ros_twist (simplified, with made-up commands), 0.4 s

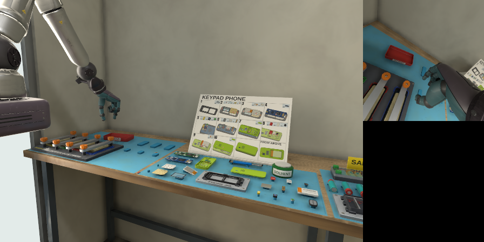R 548 85 958, 0 0 -100, 99 -15 0, 29, tips 15 16 124, 15 77 125, 7 44 74, -10 40 66, -21 39 60. Base. Camera -267 -685 1130, 89 43 -17, 44 -90 2

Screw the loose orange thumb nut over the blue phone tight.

finished: true
